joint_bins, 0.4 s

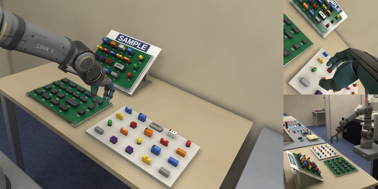R joints -8 -9 -16 127 7 25 -14, 446 -34 135, 0 0 -100, 100 -1 0, 34, tips 13 16 104, 20 62 105, 5 63 105. Torso joints 522. Base. Camera -52 -471 581, 74 43 -52, 57 -81 14

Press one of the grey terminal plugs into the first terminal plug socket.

124 130 124 130 129 125 127 108 128 128 128 128 128 128 128 128 128 118 128 128 128
